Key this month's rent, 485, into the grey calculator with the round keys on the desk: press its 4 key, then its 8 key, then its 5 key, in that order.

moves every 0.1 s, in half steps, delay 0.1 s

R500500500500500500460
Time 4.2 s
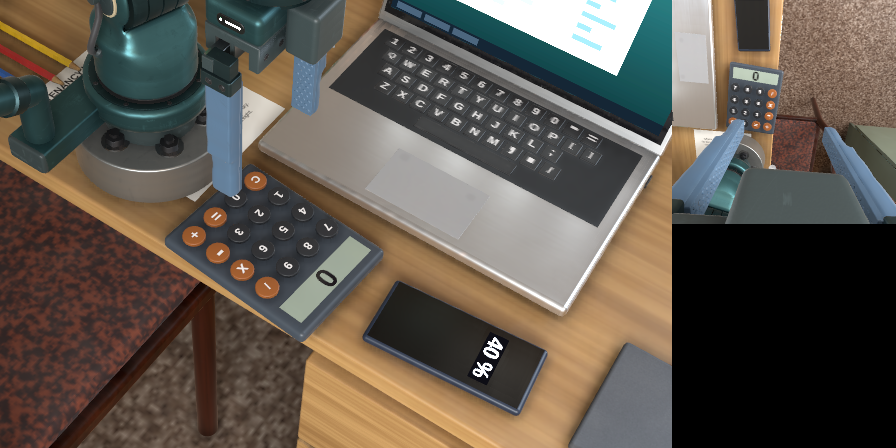C552 R505634372500600500445500416080

R504508512500500503460
R510518531500502507460
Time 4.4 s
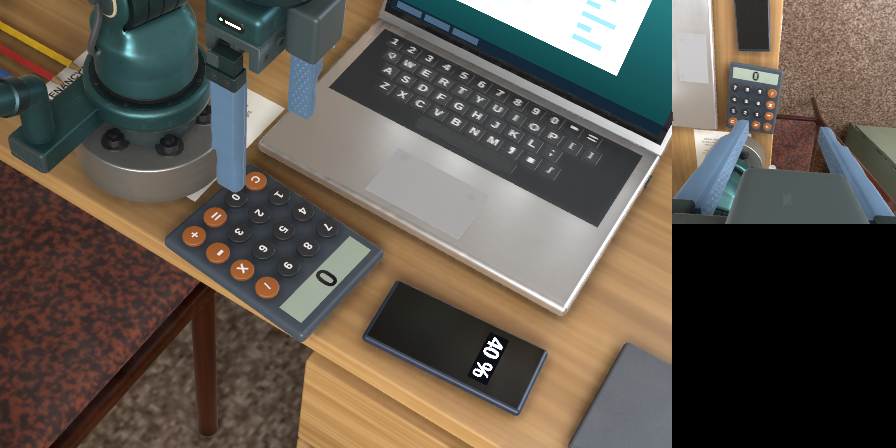C552 R505634372500600500445500416071

R516536553498502513460
R523552572497504515500
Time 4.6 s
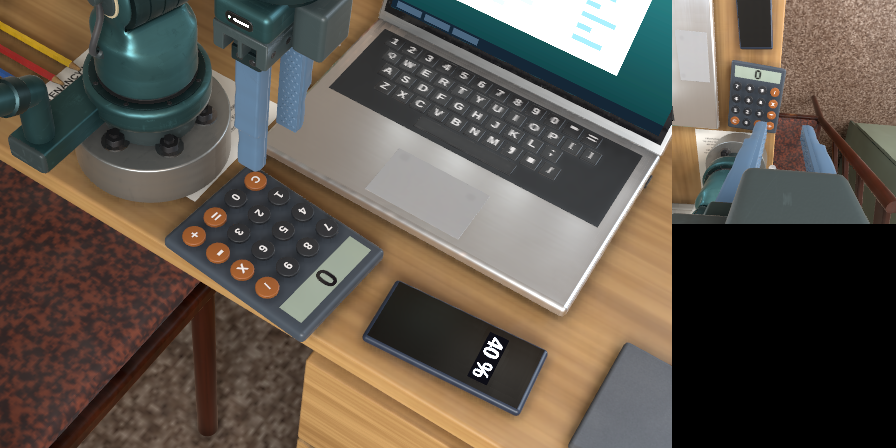C552 R505635374499600500445499416034

R526568582497504515500
R527578583498504513500
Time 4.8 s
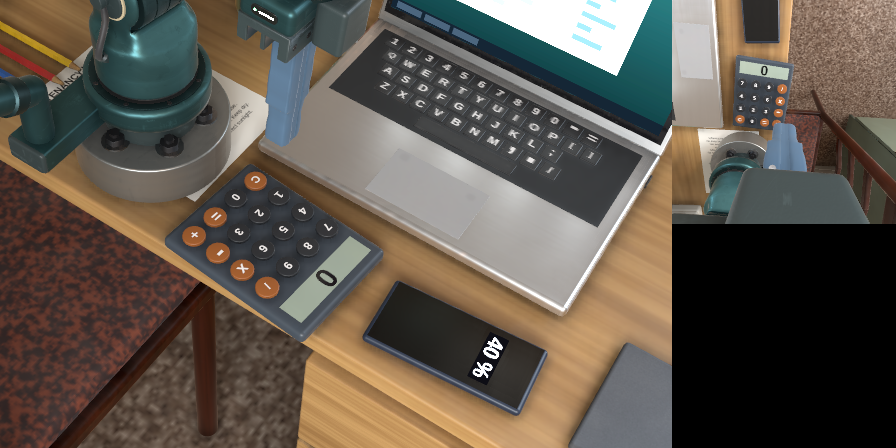C552 R508641381493600499444495417000

R524586578498504513500
R521594571498504513500
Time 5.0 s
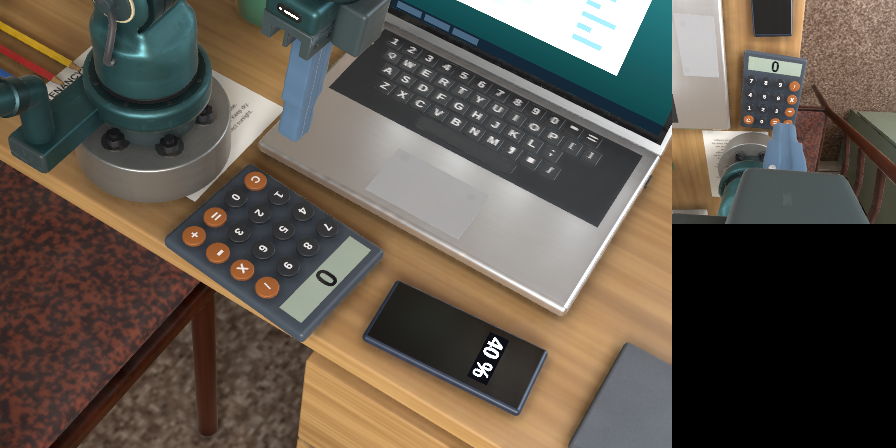C552 R510647388489599498444492418000

R516602560498504513500
R514608549500504514500
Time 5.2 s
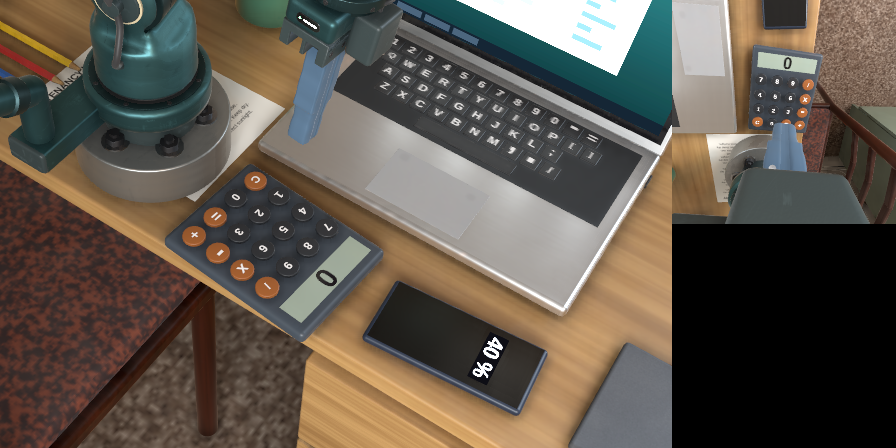C552 R512655394484599497443488418000

R510606539500504514500
R506602526500504514500
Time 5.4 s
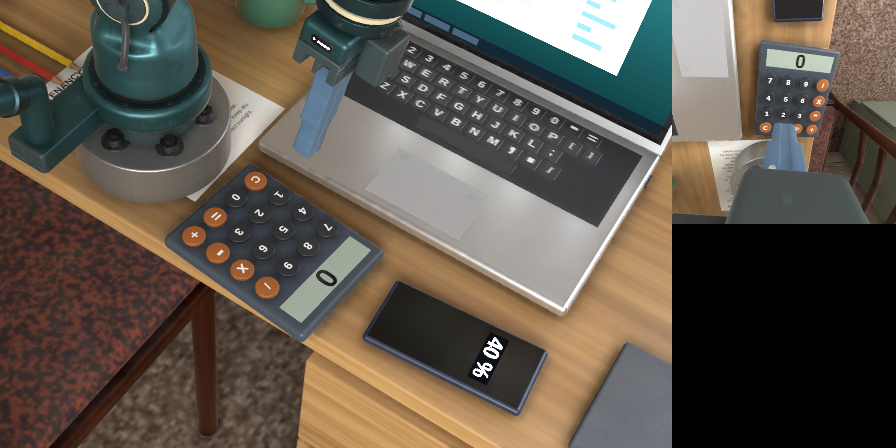C552 R513662397481598496443486419000

R503588517498504513500
R499570509498504513500
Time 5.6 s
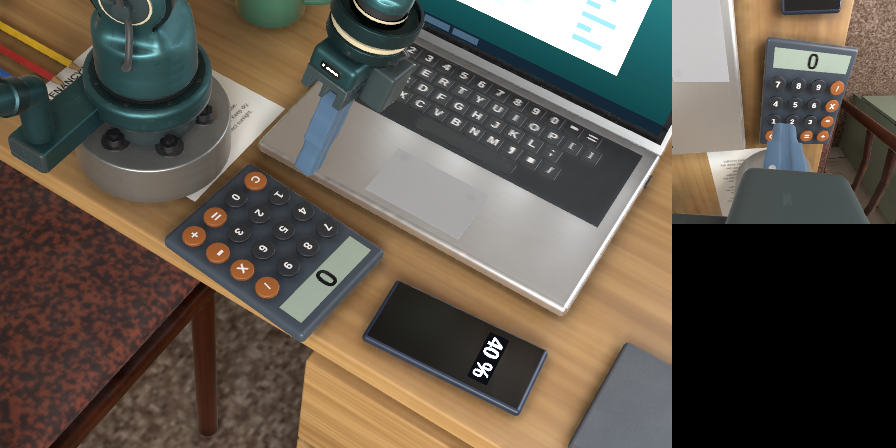C552 R513671399476597496443483420000

R498546503498504510500
R499524502
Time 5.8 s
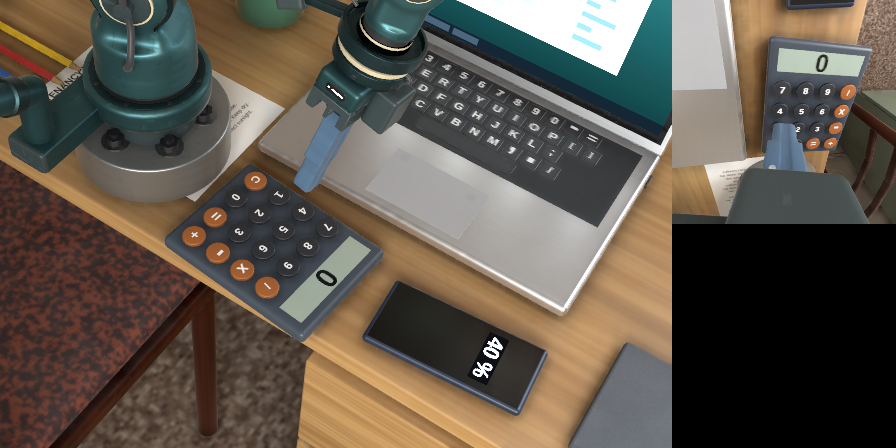C552 R513679400471596496443479421000

hold
hold
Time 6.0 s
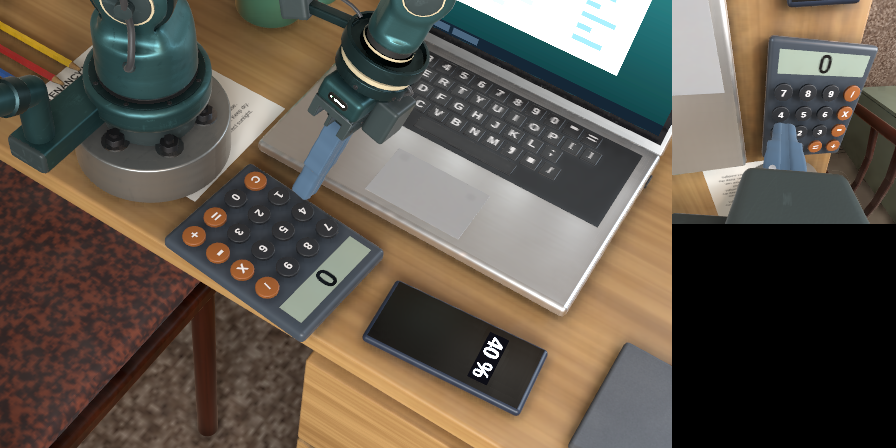C552 R513681400469595496442478421000

hold
R492512497
R486522492
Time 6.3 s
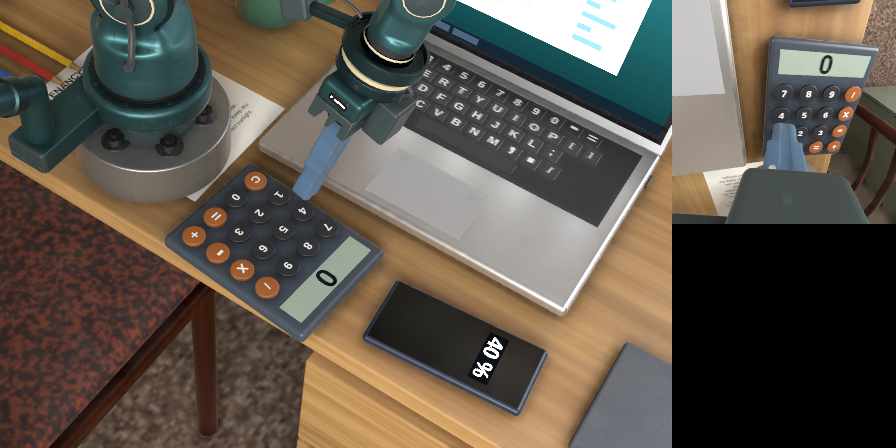C552 R513681400470595496442478421000

R485528494
R491524496
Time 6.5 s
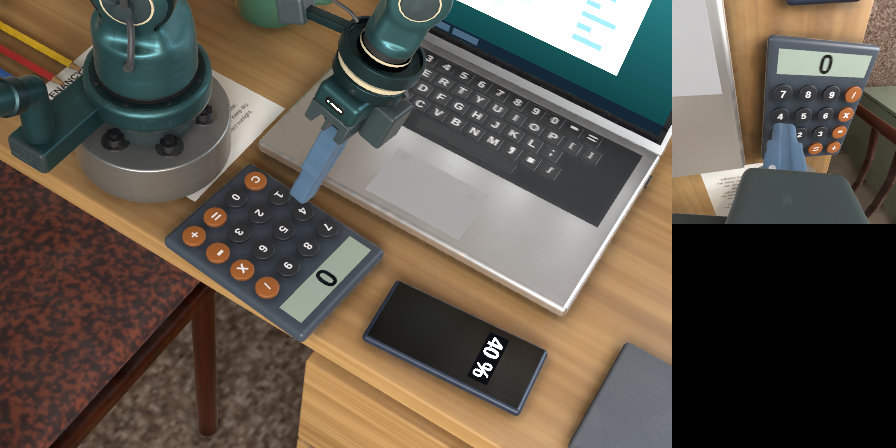C552 R513682400470595496442478421000

R498520499
R500516500
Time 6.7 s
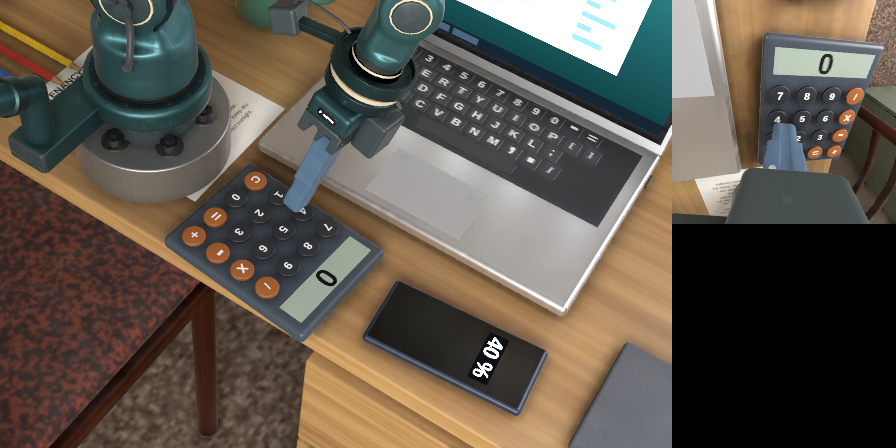C552 R511685400470595496442478421000

R500512500
R500510500
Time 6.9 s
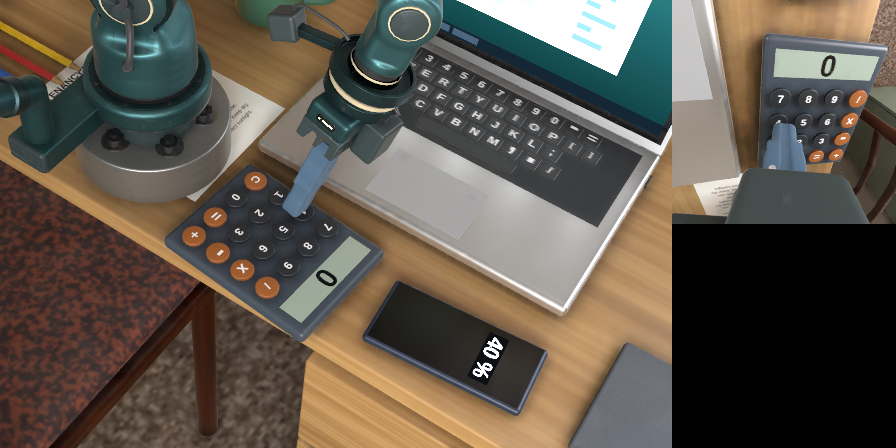C552 R511686400470595496442478421000

hold
hold
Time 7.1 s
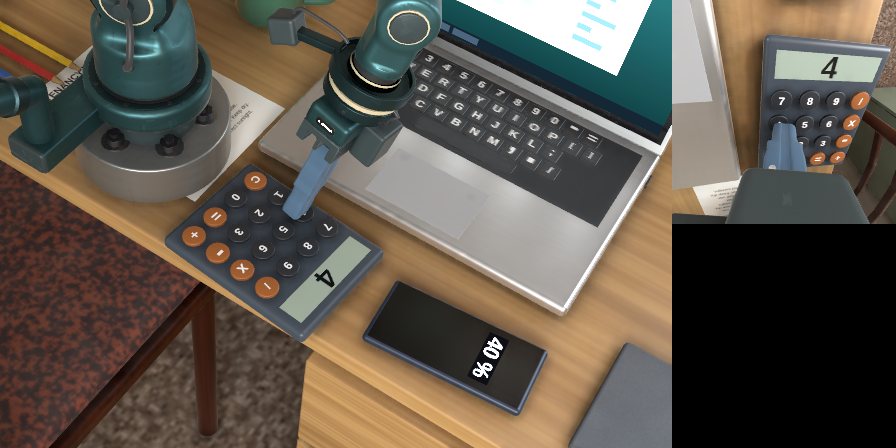C552 R511687400470595496442478421000

R500504500
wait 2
R500494500
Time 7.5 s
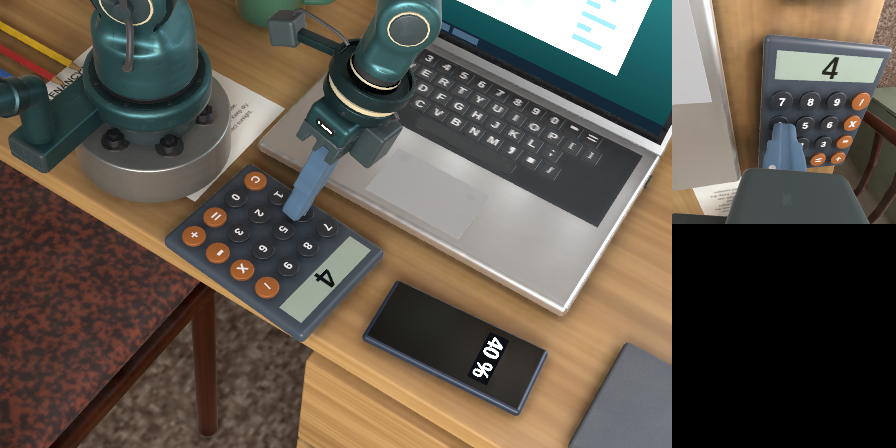C552 R511687400470595496442478421000

R501484496
R504482473
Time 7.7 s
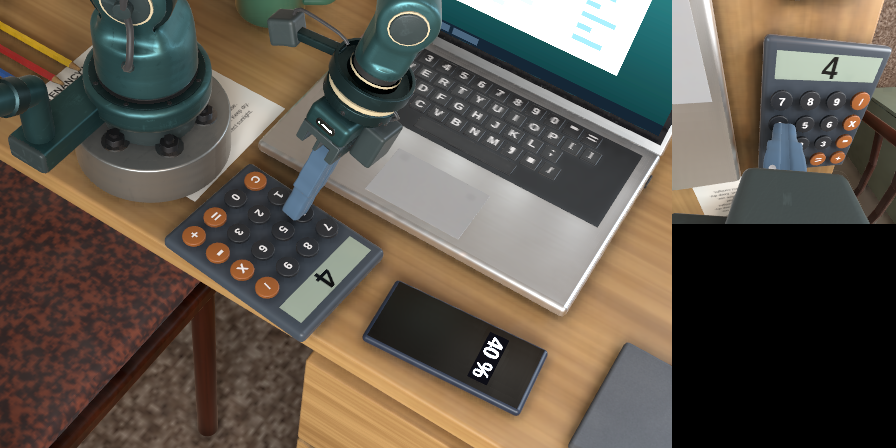C552 R511687400470595496442478421000

R506488450
R506498443
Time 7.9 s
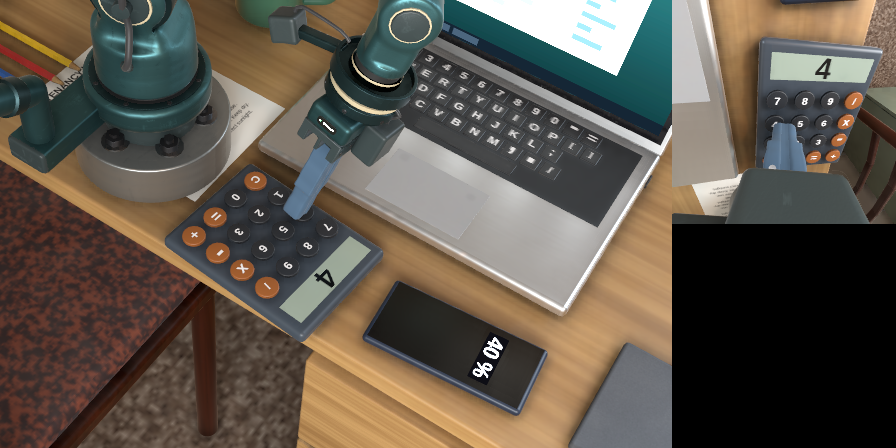C552 R512685397470595496442478421000

R504506452
R503510471500498500500
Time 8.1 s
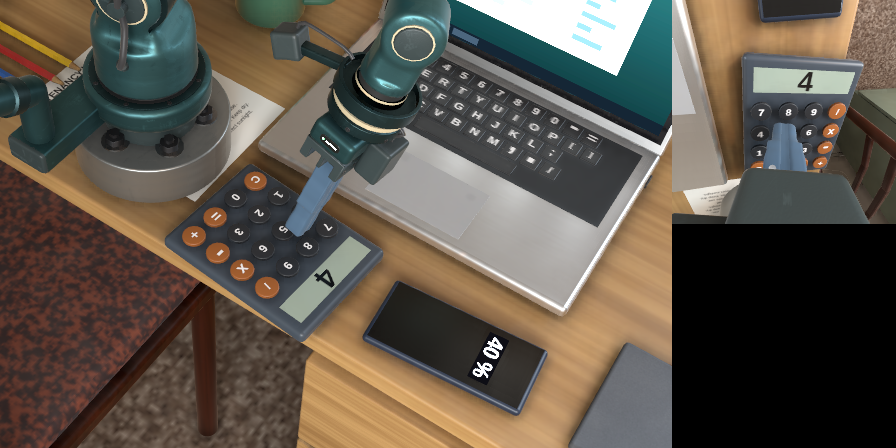C552 R512685392470595496442478421000

R503512485
R501512496
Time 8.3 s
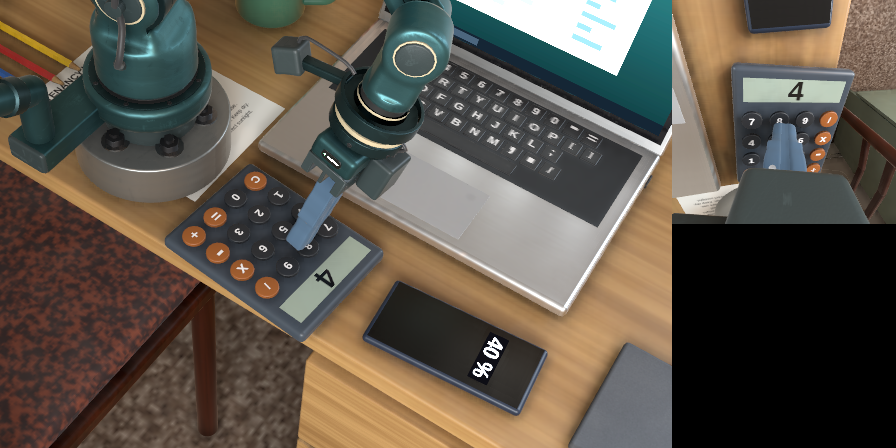C552 R512686390470595496443478421000

R501510498
hold
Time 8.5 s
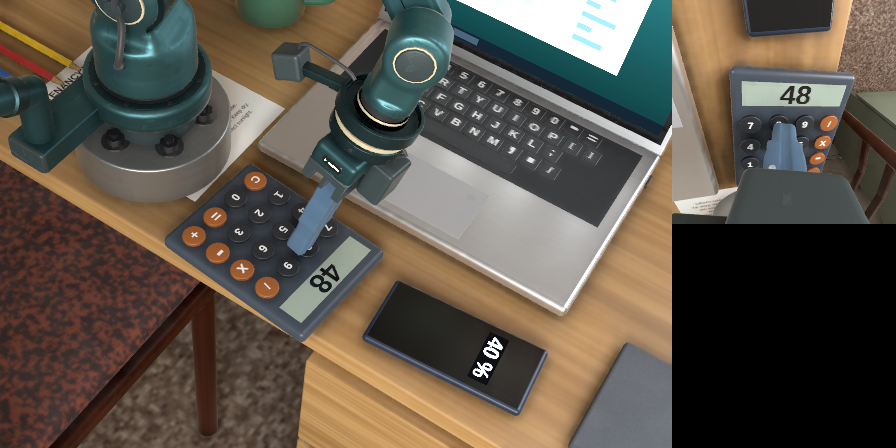C552 R513687390470595496443479421000

R500504500
R500504500
hold
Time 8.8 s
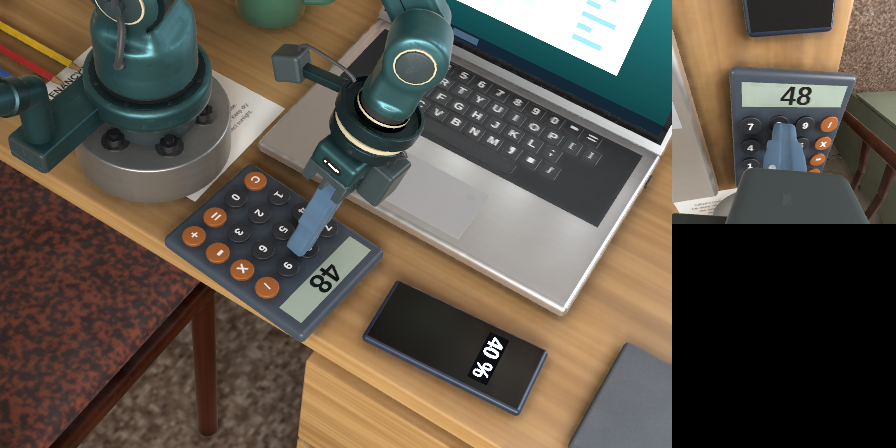C552 R513687390470595496443478421000

hold
R500494500
R498484503
R485482511
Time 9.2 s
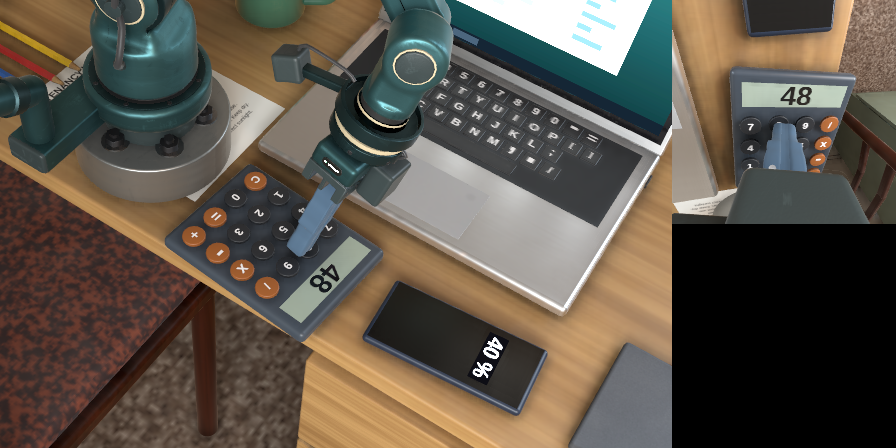C552 R513687390470595496443478421000

R472488522
R468498524
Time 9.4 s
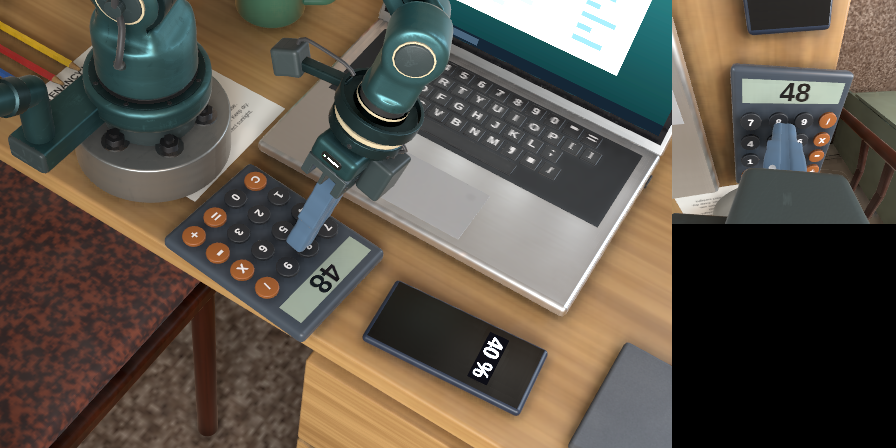C552 R512685390470595496443478421000

R473506520
R484510513
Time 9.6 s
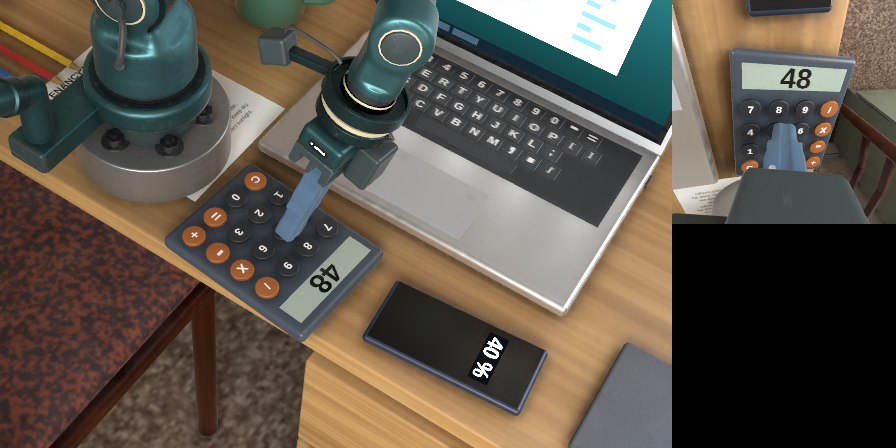C552 R509685392470595496443478421000

R491512506
R496512502
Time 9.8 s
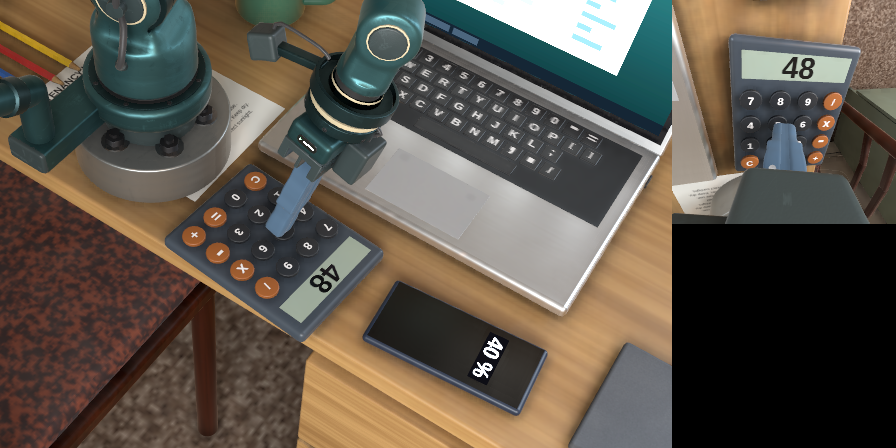C552 R507686394470595496443478421000

R500510500
R500508500
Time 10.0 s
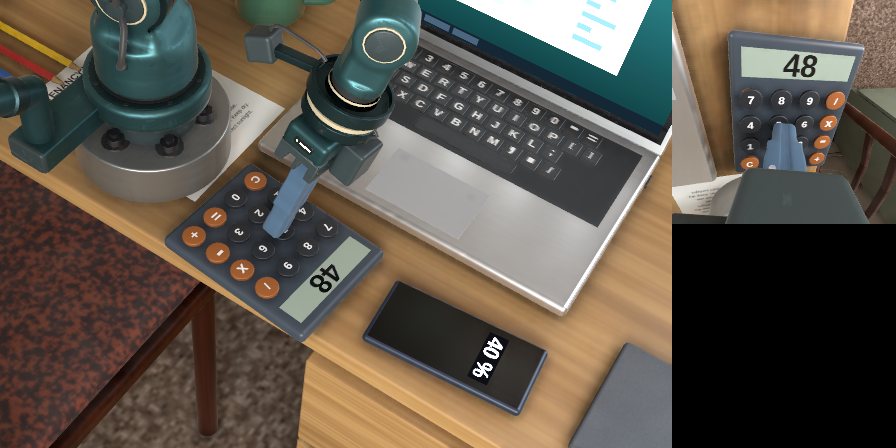C552 R507686394470595496443478421000

hold
hold
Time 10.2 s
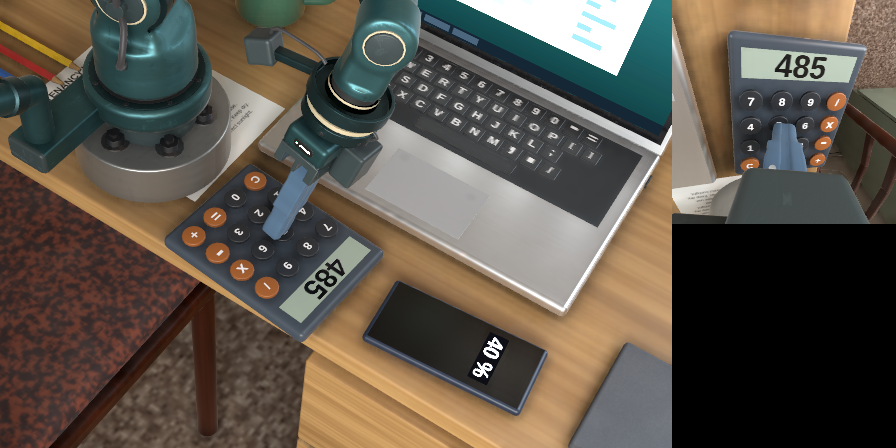C552 R507687394470595496443478421000

hold
R500488500
R500470500
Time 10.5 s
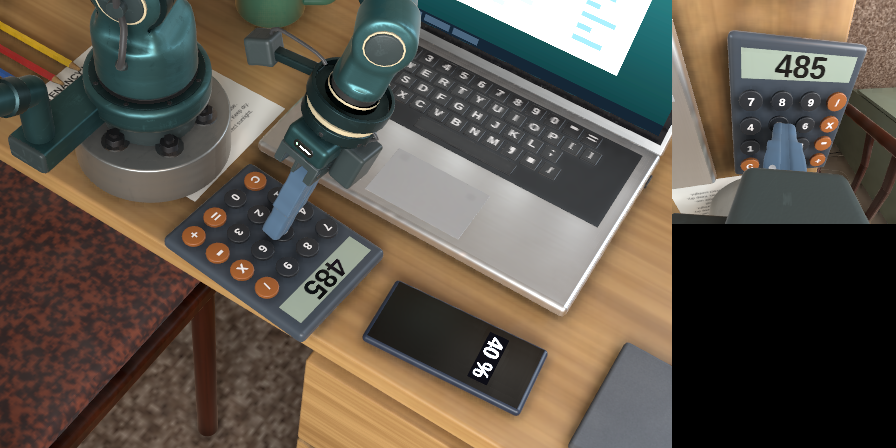C552 R507687394470595496443478421000

R500450500
R500434500500500500540
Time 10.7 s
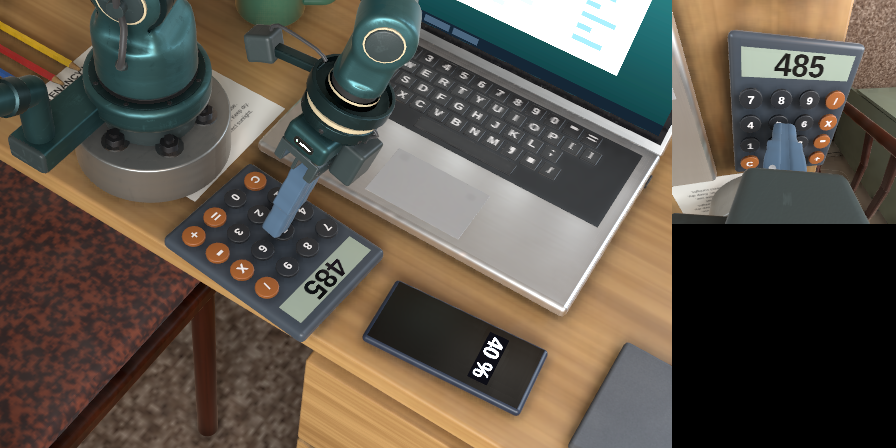C552 R507686394470595496443478421000

R500412500500500500540
R500398500500500500540
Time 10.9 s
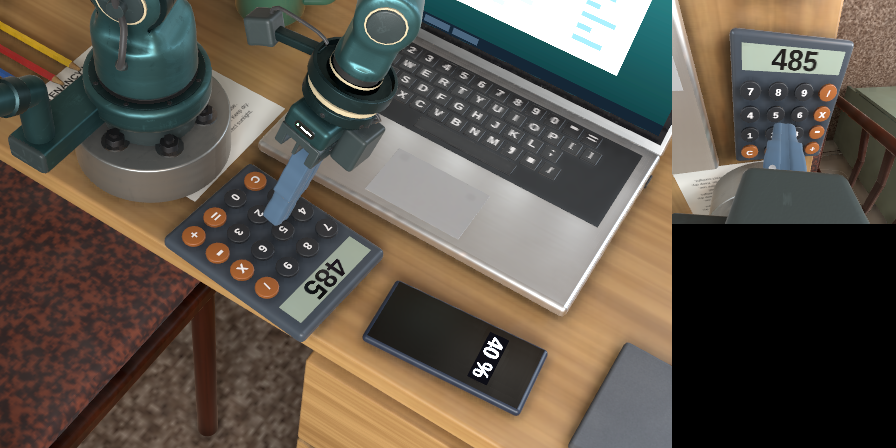C552 R507680394470595496443478421007

R500406500500500500540
R499426502502500501533
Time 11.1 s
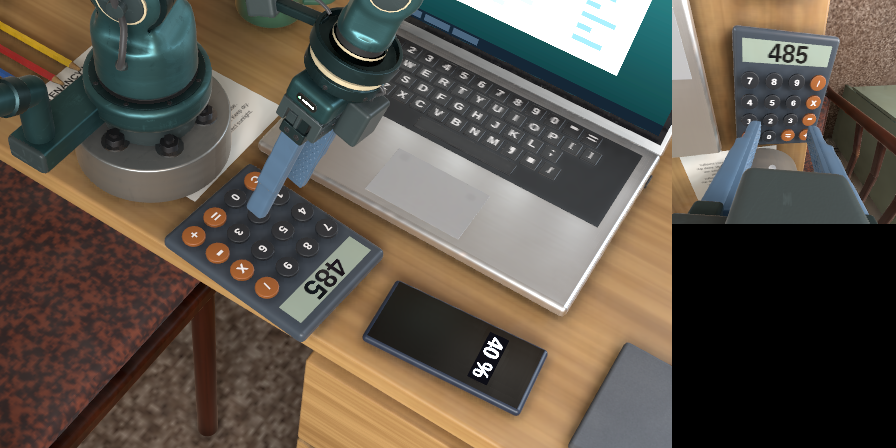C552 R507672394470595496443479421047

R497456500
hold
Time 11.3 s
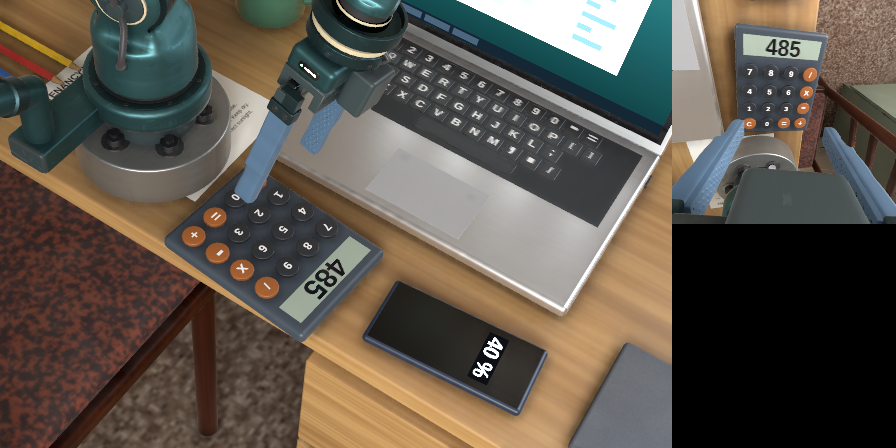C552 R507665394471595496443479421080

hold
hold
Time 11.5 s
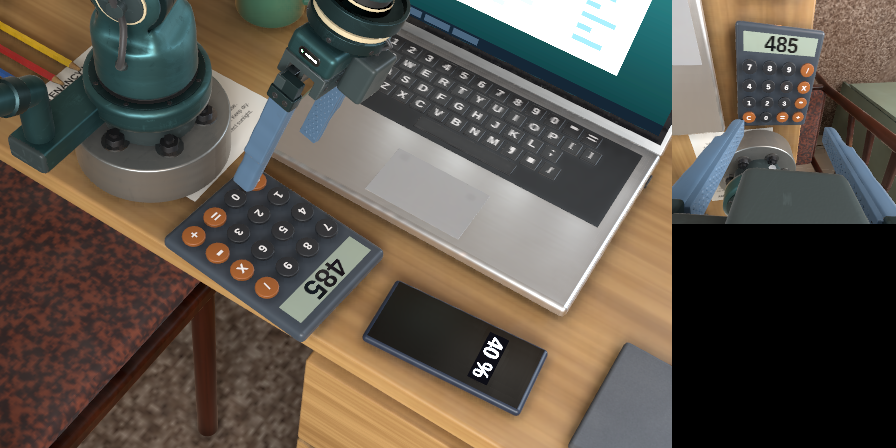C552 R507663394470595496443479421080

hold
hold
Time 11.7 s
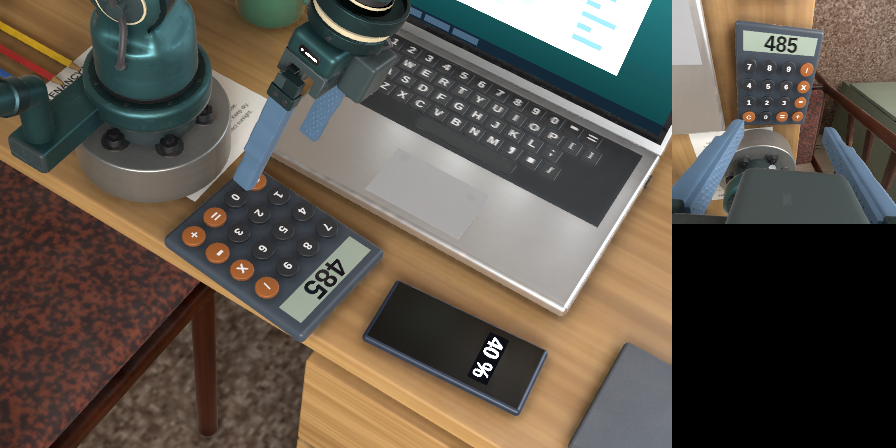C552 R507663394470595496443479421080

hold
hold
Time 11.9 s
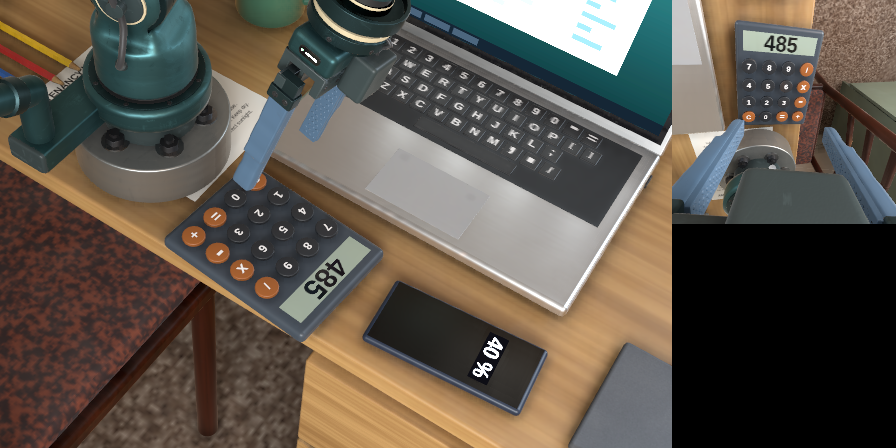C552 R507663394470595496443479421080

hold
hold
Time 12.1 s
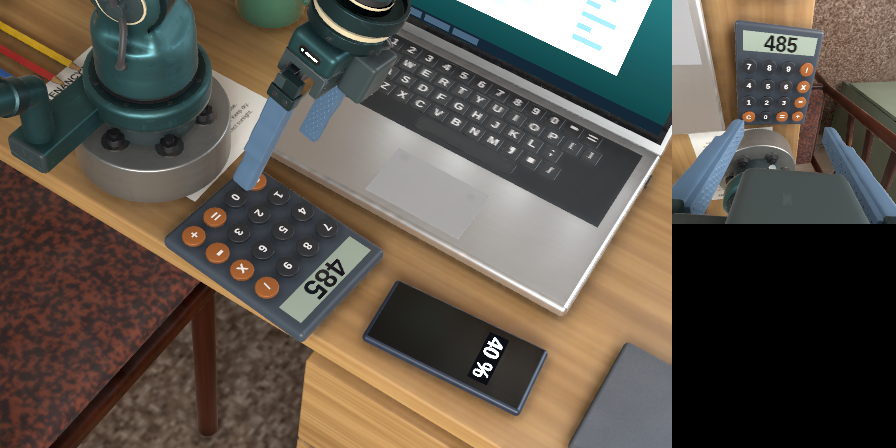C552 R507663394470595496443479421080

hold
hold
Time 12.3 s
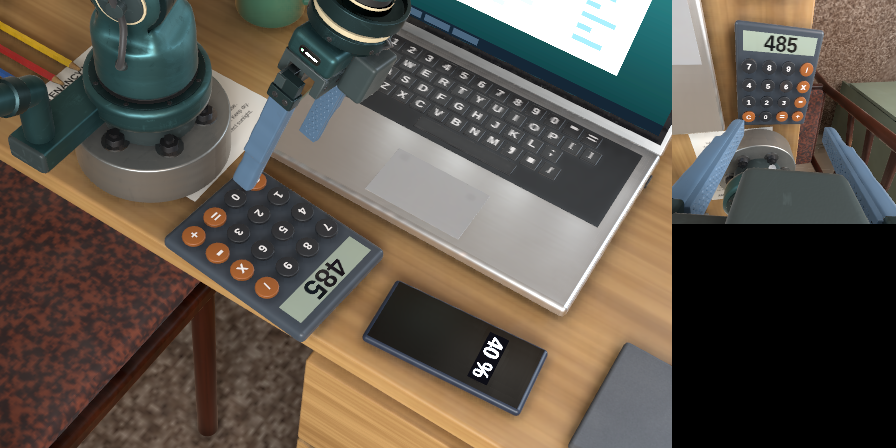C552 R507663394470595496443479421080

done
